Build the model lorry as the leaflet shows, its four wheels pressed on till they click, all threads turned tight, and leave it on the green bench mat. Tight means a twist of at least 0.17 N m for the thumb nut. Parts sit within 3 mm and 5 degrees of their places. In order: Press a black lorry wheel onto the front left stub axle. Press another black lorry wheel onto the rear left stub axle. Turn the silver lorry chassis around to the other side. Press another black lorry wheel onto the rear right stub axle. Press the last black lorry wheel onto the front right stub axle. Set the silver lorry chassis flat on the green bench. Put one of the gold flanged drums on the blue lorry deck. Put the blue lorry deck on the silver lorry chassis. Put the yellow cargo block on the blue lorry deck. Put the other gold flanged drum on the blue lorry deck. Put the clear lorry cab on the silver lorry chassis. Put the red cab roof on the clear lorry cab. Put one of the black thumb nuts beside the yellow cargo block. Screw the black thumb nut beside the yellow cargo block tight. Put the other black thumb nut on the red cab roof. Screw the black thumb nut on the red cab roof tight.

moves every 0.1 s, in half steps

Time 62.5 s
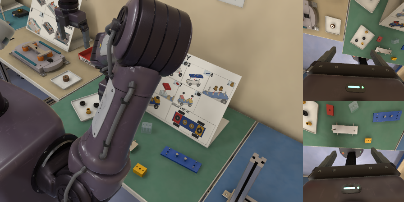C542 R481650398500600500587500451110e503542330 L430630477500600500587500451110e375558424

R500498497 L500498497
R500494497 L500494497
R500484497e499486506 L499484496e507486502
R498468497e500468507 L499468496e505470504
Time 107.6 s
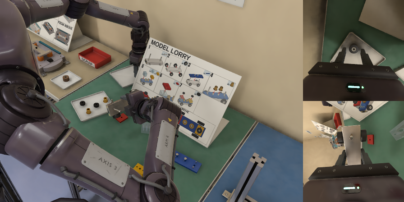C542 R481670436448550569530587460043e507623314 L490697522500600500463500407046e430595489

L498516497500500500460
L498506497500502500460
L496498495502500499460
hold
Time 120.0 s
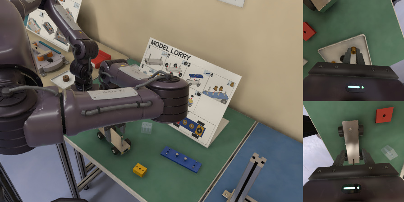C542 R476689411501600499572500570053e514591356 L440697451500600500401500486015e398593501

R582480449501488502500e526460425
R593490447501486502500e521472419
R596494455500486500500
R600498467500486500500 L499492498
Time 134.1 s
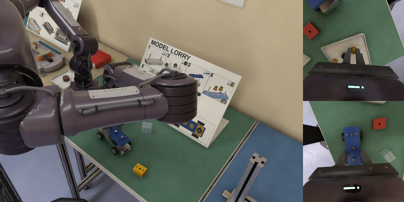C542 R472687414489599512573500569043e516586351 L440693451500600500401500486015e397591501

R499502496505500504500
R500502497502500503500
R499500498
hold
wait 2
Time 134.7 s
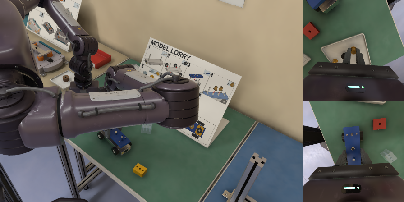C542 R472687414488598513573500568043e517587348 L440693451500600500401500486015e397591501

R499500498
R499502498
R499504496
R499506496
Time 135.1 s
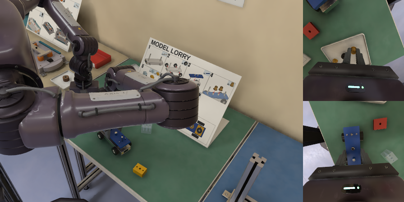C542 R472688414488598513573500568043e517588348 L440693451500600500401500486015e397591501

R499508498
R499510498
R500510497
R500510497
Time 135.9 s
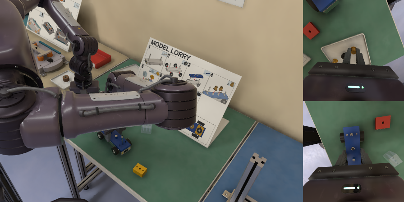C542 R472693414488598513573500568043e516590350 L440693451500600500401500486015e397591501

R499504496
R499504496
hold
hold
hold
R500498497
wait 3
R498502497500500500510
R498504497500502500509
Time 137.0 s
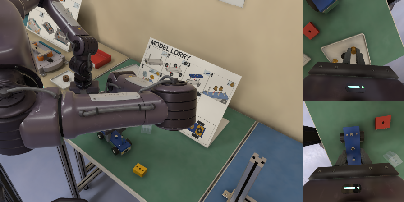C542 R472693414487598513573500568043e516590350 L440693451500600500401500486015e397591501

R498506497
R498506497502500499500 L502498496
L513494488500504500500
R500494497 L526488475500508500500
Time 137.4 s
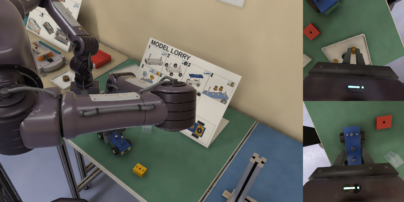C542 R472694414488598513573500568052e516591350 L441693451500600500401500486015e399591501

R500480497500500500500 L543482460500512500500
R502464493 L557478449500516500500
R512450479497508500500 L563476445500518500500
R523446460496516498500 L568474441500520500500e594490465
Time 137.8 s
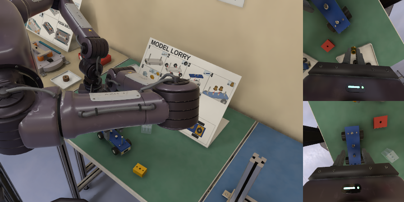C542 R472689413488598513574500568052e517587347 L451689442500600500400500497015e415591497

R533458440493526498500 L569472438500520500500e598474454
R542476426493532498500 L566472438500520500500e591464449
R547486420492534496500 L565476436502520499500
R547488420490536497500e502482426 L558482431502520499500
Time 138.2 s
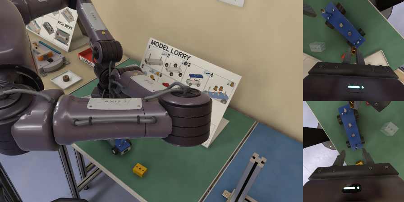C542 R482681397493599510588501548052e519582331 L469683427500600500401500514015e436586486

R548486421490536497500 L540490427499520498500
R547484422490534497500 L523500430499518498500
R544484422489534496500 L509504446499514498500
R542486426491534494500 L501504462499508498500
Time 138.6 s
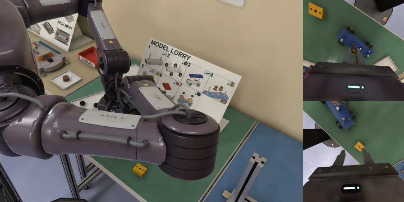C542 R494677380497600504598502522052e518579314 L475682412500600500404500528015e447587475

R534488439492528496500e485490441 L497502482
R525490454493522498500e488490457
R514494475e493494478
hold
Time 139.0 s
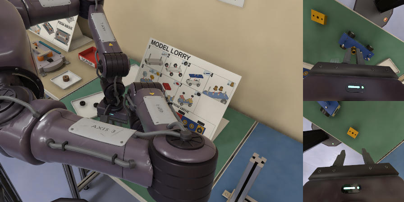C542 R500676369500600500600500506052e515577303 L475683410501600500404501529015e448588473

hold
R497500502500500500500
L497500500501502502500
hold
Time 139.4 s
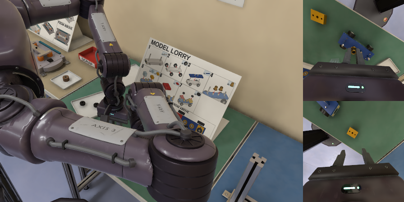C542 R500676369500600500600500506052e515577303 L475683410500600500404500529015e449588473

R497498502 L497498500500500500500
R496498505
hold
hold
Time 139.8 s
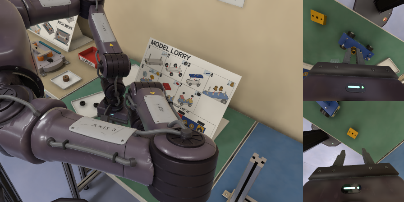C542 R500676370500600500600500506052e515577304 L475683410500600500404500529015e449588473

hold
hold
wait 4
L495498504
hold
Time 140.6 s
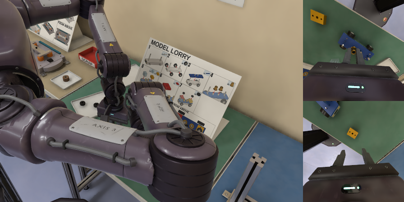C542 R500676370500600500600500506052e515577304 L475683410500600500404500529015e449588473

L497500502
hold
hold
L497504502
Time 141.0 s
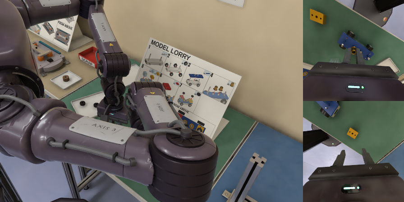C542 R500676370500600500600500506052e515577304 L475683411500600500404500529015e448588473

L497512502
L497512502
L498508501
L498508501
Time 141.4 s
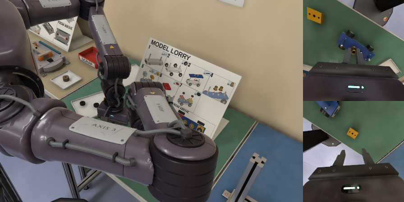C542 R500676370500600500600500506052e515577304 L475686411500600500404500529015e448589473

L497508500
L496508501
L497510502
L497510502
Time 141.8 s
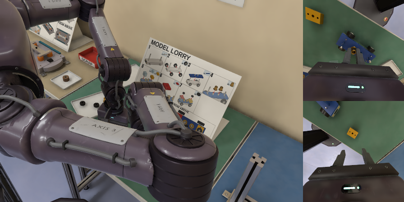C542 R500676370500600500600500506052e515577304 L475688411500600500404500529015e448590473

L497508502
L497508502
L497506502
hold
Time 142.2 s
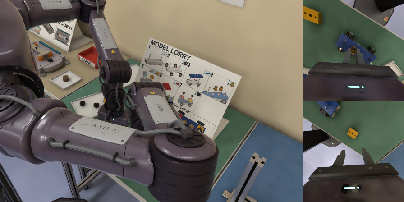C542 R500676370500600500600500506052e515577304 L475689411500600500404500529015e448591473

hold
L497500502500500500510
L497500502500500500508
hold
R497498502500502500500
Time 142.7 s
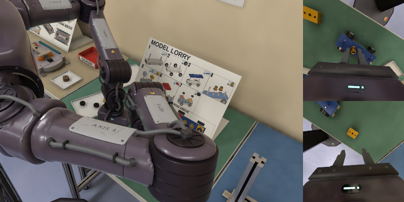C542 R500676370500600500600500505052e515577304 L475690411500600500404500529023e448591473

R496506508500512500500
R496514515499524498503 L497496500
R495524524499538498500 L497482500
R496532531500548500500 L496468505500502500506e498474507
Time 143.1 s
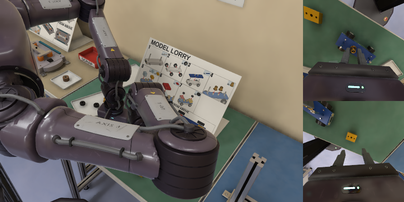C542 R500680374500600500599500483052e517579309 L475687411500600500404500529023e448591473

R494536535500552500500 L488464531500508500500
R494534535500552500500 L477468562500518500507
R494526529500542500500 L469482588500526500500
R494518519502530499500 L463498603500530500500
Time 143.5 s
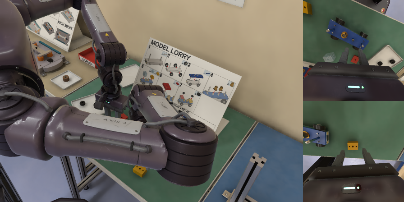C542 R499687380500600500586500450055e519585317 L470682426500600500410500544030e439584483

R494508509502516499500 L461506607500530500500
L462510606500530500500e414484555
L464512605500532500500
L464510605500532500500
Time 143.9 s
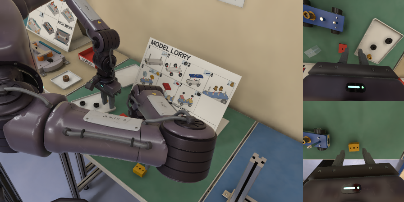C542 R499688381500600500584500446055e519586318 L462684450500600500423500564030e419580496

R499500498 L466510601502530499500
L469508591502528499500
L474508572500522500500
L482504549500516500500e458512507
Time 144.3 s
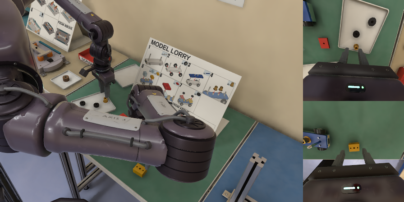C542 R499688381500600500584500446055e519586318 L456687469500600500436501577030e401580501

Re501500504 L489502526e474516505
Le496508501
hold
hold
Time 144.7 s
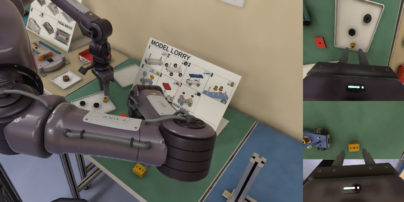C542 R499688381500600500584500446055e519585318 L455687471500600500438500578030e398582501

hold
L499498498
L500496497
R499500496
L500498497
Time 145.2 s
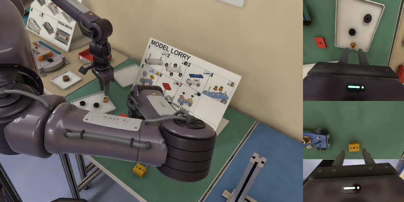C542 R499688381500600500584500446055e519585318 L455687471500600500438500578030e398581501

hold
hold
hold
R499510498 L498510497
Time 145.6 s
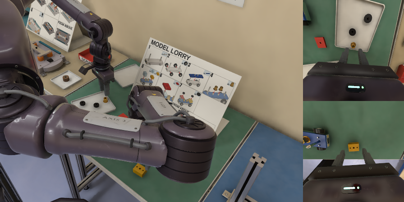C542 R499688381500600500584500446055e519585318 L456687471500600500438500578030e398581501

R500524497 L498522497500502500500
R500536497 L499532498
R500540497500502500500 L500536497
R500534497 L499534498
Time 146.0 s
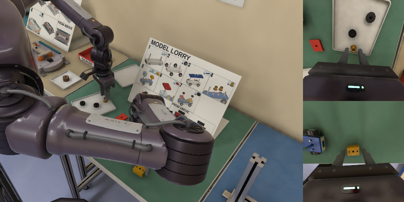C542 R499696381500600500584500445055e519590319 L456694470500600500439500579030e400584501

R498526497500500500460 L499526498500500500470
R496514498500500500460 L499512498
R499504498500500500460
hold
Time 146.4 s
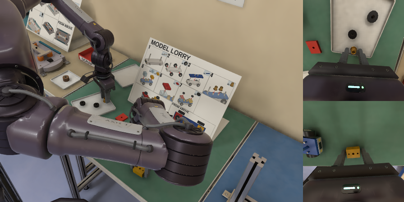C542 R499699381500600500584500445042e518592320 L456697470500600500439500579026e402586501

R499498498500500500460
R499498498500500500490
R499498498502500499490
R499498498502500499490
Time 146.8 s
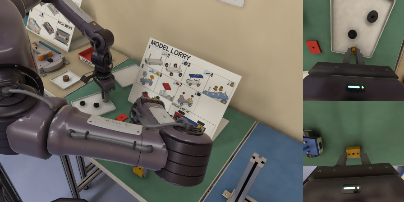C542 R499699381500600500584500445039e518592320 L456697471500600500439500579015e402586501

hold
R499490498
R499484498
R499488498
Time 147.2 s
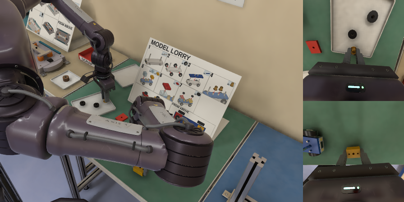C542 R499697381500600500584500445039e518591319 L456697471500600500439500579015e402586501

hold
hold
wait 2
L498482497
L500464493
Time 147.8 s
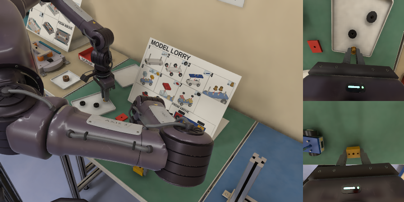C542 R499697381500600500584500445039e519591319 L456694470500600500439500579015e401586501

L508454471500510500500
L519452446500522500500e544480492
L530462420501530502500e571484484
Re500500503 L537474407501534502500e588490474
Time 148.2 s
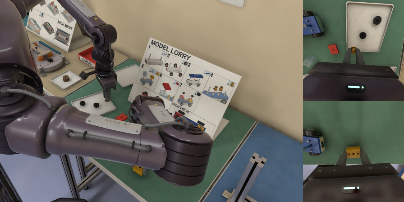C542 R499697381500600500584500445039e519591319 L461686457500600500453500589015e408582499

L538480401500536500500e595490466
L535480404500536500500
L529482403499536498500
L524488402499536498500
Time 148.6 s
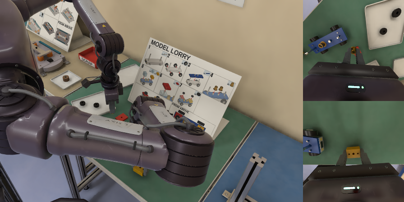C542 R499697381500600500584500445039e519591319 L468682438500600500477500597015e428580491

L513494405500534500500
L501502412500532500500
L495506431499526498500
L494504455499516498500
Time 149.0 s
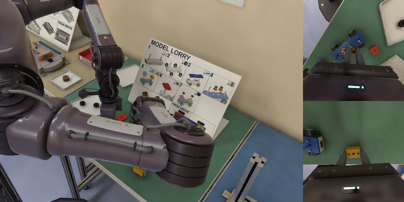C542 R499697380500600500584500445039e519591319 L470683418500600500502500600015e442582480

L494502479500508500500
L496500495
hold
hold
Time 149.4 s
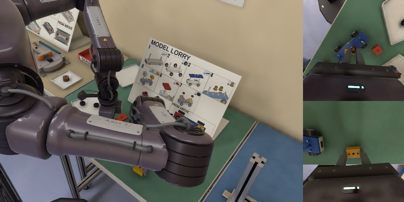C542 R499697381500600500584500445039e518591319 L470683417500600500504500600015e444583478

hold
hold
L497500502
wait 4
L497498500
hold
hold
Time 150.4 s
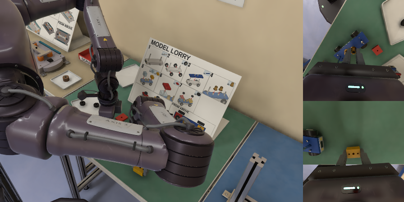C542 R499697380500600500584500445039e518591319 L469683417500600500504500600015e444583478

L497506500e502498496
L497512500
L497510500
L497508500
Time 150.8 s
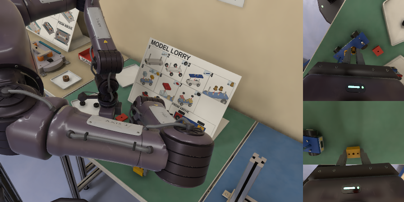C542 R499697380500600500584500445039e518591319 L469685417500600500504500600015e445583478

L497508500
L497508500
L497508500
L497508500
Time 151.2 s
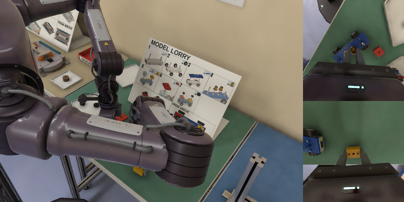C542 R499697381500600500584500445039e518591319 L469687417500600500504500600015e445584477

L497508500
L497510500
L497508500
L497506500
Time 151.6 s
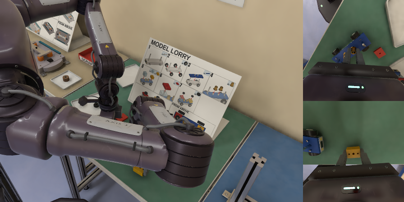C542 R499697380500600500584500445039e518591319 L469689417500600500504500600015e445586477

hold
hold
L497500500500500500510
L497500500500500500509
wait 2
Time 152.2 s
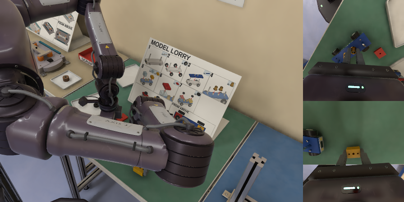C542 R499697380500600500584500445039e518591319 L469689417500600500504500600019e445586477

hold
R496496501500498500500 L498496501
R483488508500488500500 L498482501
R465478516500476500500 L496466505500494500500
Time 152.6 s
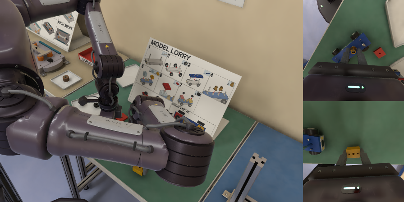C542 R498696381500600500586501449039e519590320 L469688417500600500504500600024e445585477

R443466528499464498500e506486548 L490460527500472500500
R428456537499452498500e505480566 L483462553500446500500
R418450541500446500500e501476572 L477472572499428498500
R414448545498444501500 L476482581500420500500e428490554
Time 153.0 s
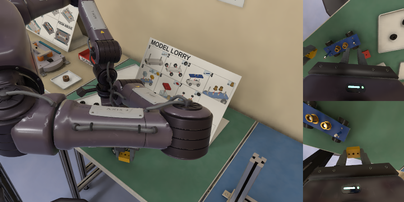C542 R484687388500600501598500481039e519586333 L467680427500600500468500595024e435582487

R416452548498440501500 L476488581500416500500
R425458557500438500500 L477490580500414500500
R440474573500436500500 L476490578500414500500
R456488588500436500500 L476488578500418500500
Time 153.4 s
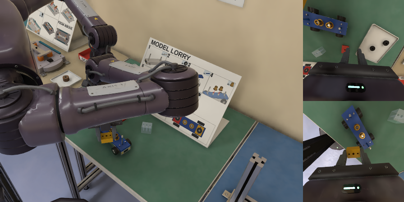C542 R467679402500600500596500529039e515582354 L462678445501600500416501555024e417582497

R473500593501440502500 L478488577501420502500
R486508588503448500500 L480490570501426502500e441492515
R493510568502462499500 L486492551500444500500e456492508
R497506542502474499500 L490494530500462500500e471498504
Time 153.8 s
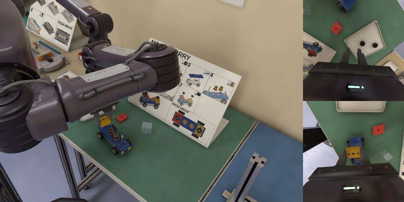C542 R463680421500600499577500563039e507581370 L457676461500600499400500503024e402581501

R499502518503486500500 L495496514501480502500e485506504
R500500503 Le498504501
hold
hold
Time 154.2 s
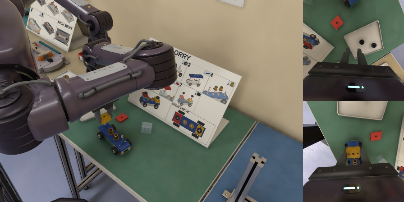C542 R463680424500600500573500568039e506581372 L457675463500600500400500494024e400581501

hold
hold
L498498497
L499498496
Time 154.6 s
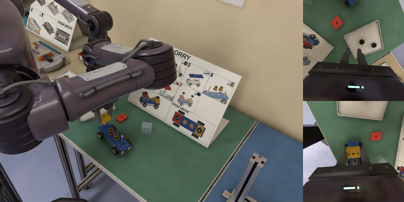C542 R463680424500600500573500568039e506582372 L457676463500600500400500495024e400581501

L501498494
hold
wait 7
R499498496
hold
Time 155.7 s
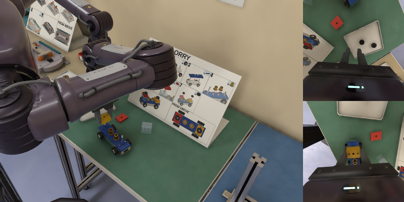C542 R463680424500600500573500568039e506582372 L457676463500600500400500495024e400581501

hold
hold
R499506496
R499512496
R499512496500498500500
